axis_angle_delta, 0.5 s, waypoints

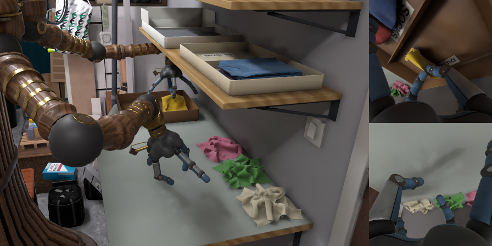R 599 -254 887, 37 0 -93, 76 57 30, 55, tips 0 -37 179, 146 0 157, 0 37 179, -145 0 159. L 736 559 884, 2 -34 -94, -5 94 -35, 0, tips 0 -2 175, 140 0 160, 0 -21 175, -140 0 161. Camera 379 -1275 1552, 21 89 -41, 98 -22 3

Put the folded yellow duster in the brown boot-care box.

right position: 0.0 -0.1 0.0; rotation: 0.99 0.09 -0.13 0.1; gripper: 5.5; thumb: 0.0 0.0 0.0; index: -0.1 0.0 0.0; middle: 0.0 0.0 0.0; ring: -0.1 0.0 0.0
left position: -0.4 4.1 -0.7; rotation: 1.00 0.04 0.00 5.8; thumb: 0.0 -2.2 -1.7; index: 0.0 0.0 0.0; middle: 0.0 3.2 -2.1; ring: -0.1 0.0 0.0
